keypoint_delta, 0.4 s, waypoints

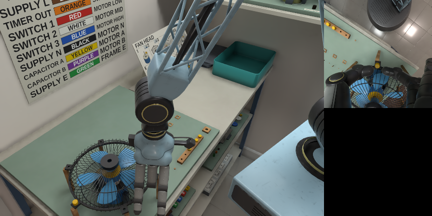R -10 603 457, 1 100 8, -9 8 -99, 20, tips 0 -23 158, 30 124 158, 0 20 160, -30 119 162. Base. Camera 763, 1 63 78, 100 -2 0

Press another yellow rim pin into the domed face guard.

R517444533515500489494499504t500501500i500501499m500500500r500503497 B500500500
